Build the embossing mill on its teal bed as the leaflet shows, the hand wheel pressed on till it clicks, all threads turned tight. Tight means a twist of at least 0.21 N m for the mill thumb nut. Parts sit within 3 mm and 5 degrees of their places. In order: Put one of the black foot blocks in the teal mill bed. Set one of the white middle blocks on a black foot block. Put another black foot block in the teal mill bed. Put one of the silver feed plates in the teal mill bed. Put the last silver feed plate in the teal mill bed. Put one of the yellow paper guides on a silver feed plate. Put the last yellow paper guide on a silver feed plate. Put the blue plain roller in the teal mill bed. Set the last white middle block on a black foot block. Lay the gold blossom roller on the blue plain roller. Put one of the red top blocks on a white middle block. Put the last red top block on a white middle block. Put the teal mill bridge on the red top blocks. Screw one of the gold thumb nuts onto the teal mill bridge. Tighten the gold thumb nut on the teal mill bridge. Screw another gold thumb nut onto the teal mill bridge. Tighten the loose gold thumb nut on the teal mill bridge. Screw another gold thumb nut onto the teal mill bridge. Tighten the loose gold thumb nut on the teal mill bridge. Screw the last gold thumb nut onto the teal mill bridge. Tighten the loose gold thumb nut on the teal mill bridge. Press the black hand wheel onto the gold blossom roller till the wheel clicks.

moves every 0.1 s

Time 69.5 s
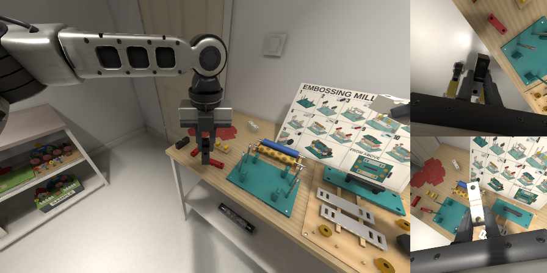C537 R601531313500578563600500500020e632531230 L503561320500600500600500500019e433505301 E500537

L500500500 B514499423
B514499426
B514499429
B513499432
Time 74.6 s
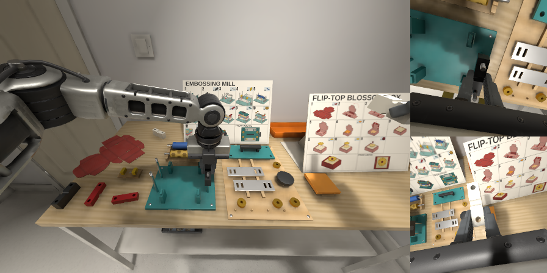C537 R601531314500578563600500500020e632531231 L505589322500600501600500499019e436519305 E500537

L500526499
L500522499
L500517499
L500512499
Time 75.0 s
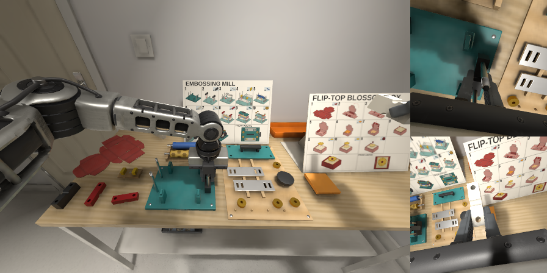C537 R601531314500578563600500500020e632531231 L505599322500600501600500499019e437524306 E500537

L501506499
hold
L500501499
hold
L500500500
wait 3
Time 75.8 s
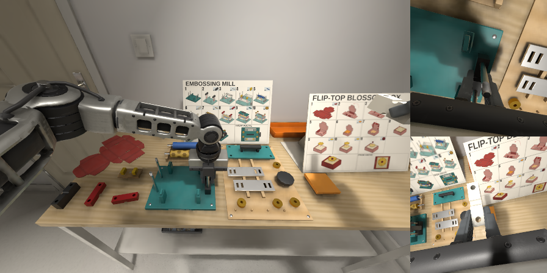C537 R601531314500578563600500500020e632531231 L505600322500600501600500499019e437525306 E500537

L500500500500500500518
hold
hold
hold
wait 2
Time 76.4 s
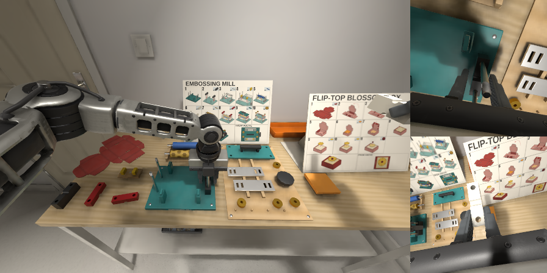C537 R601531314500578563600500500020e632531231 L505600322500600501600500499037e437525306 E500537

L500487500
L500473499
L499461499
L496456500
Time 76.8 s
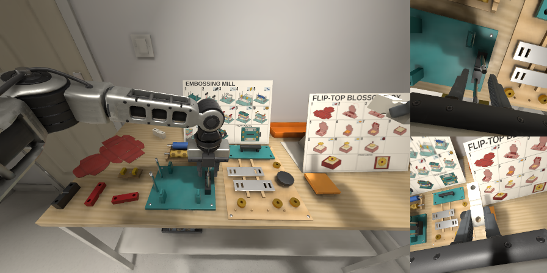C537 R601531314500578563600500500020e632531231 L504588322500600501600500499037e435520305 E500537

L483458499e482476492
L469464497
L457474496
L451485496
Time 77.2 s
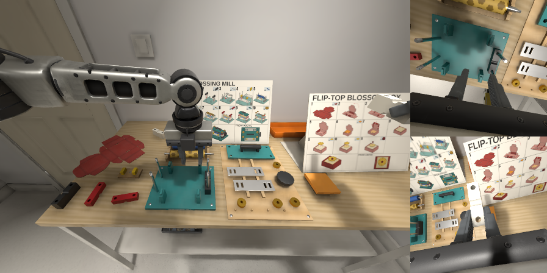C537 R601531314500578563600500500020e632531231 L490574320500600501600500499037e423512301 E500537

L449493495499501500500
L448497495e455501476
L447500495e457502473
L447502495e459506471
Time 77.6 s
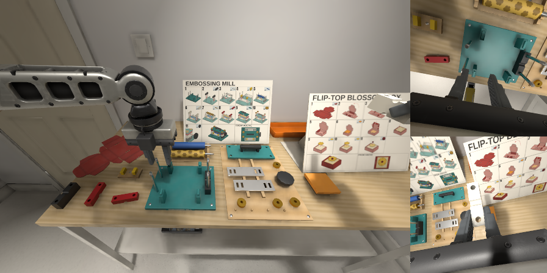C537 R601531314500578563600500500020e632531231 L467573318500600501600500498037e403513290 E500537

L447505495e462509469
L447507495
L448508495
L448509495
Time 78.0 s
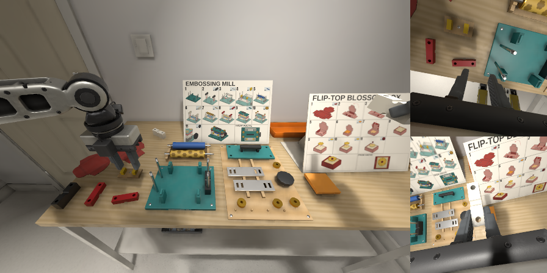C537 R601531314500578563600500500020e632531231 L445576316501600501600499498037e387518276 E500537

L448510496
L448511495
L449512495
L449513496
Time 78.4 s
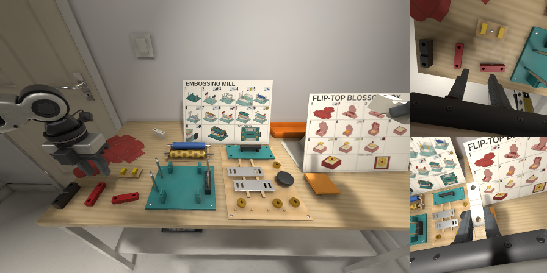C537 R601531314500578563600500500020e632531231 L422581314501600500600499498037e377524260 E500537

L449514496
L450515496
L454516495
L458516496
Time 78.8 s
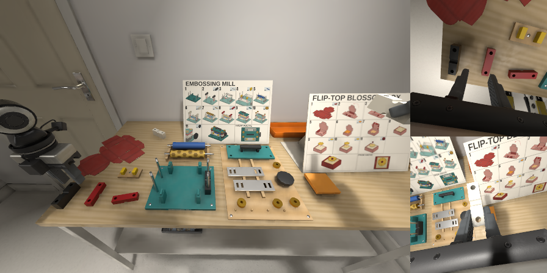C537 R601531314500578563600500500020e632531231 L402588313501600500600499498037e373529247 E500537

L463515497
L469515497
L477515498
L484514499
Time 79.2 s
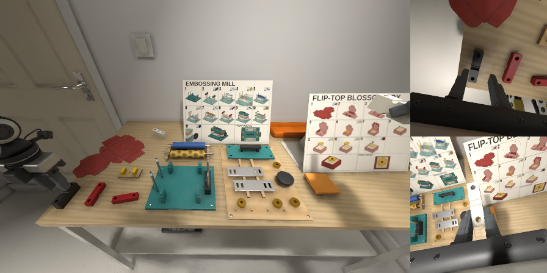C537 R601531314500578563600500500020e632531231 L390594312501600500600499498037e372531242 E500537

L492509499
hold
hold
hold
L501508502
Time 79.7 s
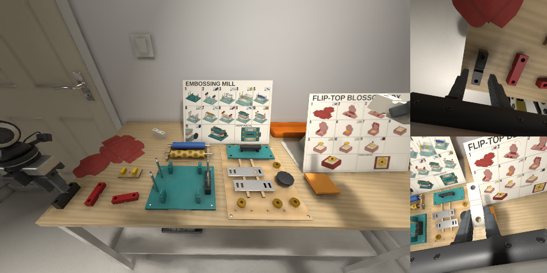C537 R601531314500578563600500500020e632531231 L388596311500600500600500498037e372531241 E500537

L501517503
L501519502499500500500
L500516501
L500509500
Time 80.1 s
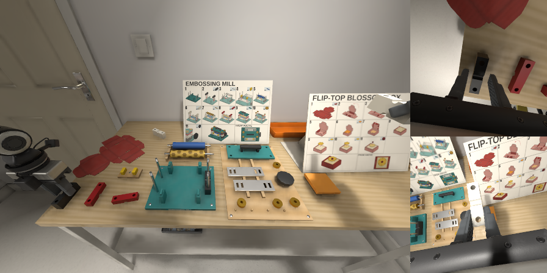C537 R601531314500578563600500500020e632531231 L389603312500600499600500498037e373532244 E500537

L500503500
hold
hold
L500500500500500500463
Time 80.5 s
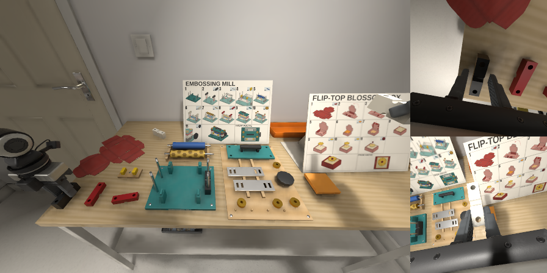C537 R601531314500578563600500500020e632531231 L389604312500600500600500498037e373532244 E500537

hold
hold
hold
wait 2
L506488501
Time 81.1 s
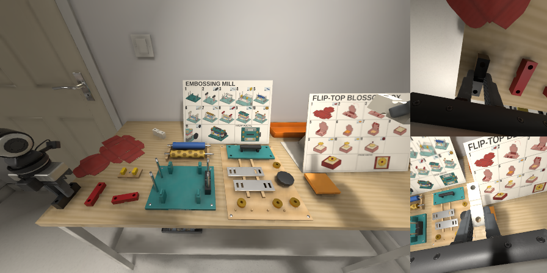C537 R601531314500578563600500500020e632531231 L389603312500600499600500498019e373532244 E500537

L513477502
L526474504e501493507
Re500499498 L539476506e503491515
L547477507e505491521
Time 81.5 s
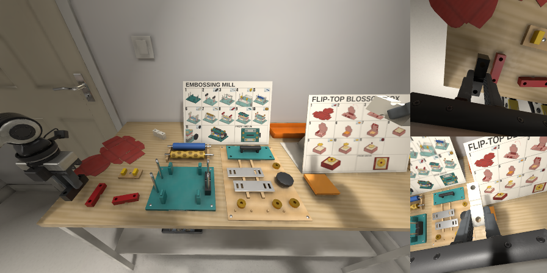C537 R601532314500578563600500500020e632531230 L402593314500600500600500498019e373530247 E500537

L549477507e507489525
L549477507
L550477507
L551479507
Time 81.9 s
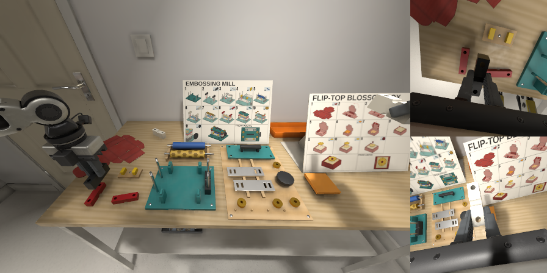C537 R601531314500578563600500500020e632531231 L423583317500600499600500498019e377524259 E500537

L550479507
L550480507
L550480507
L547482507e526484532
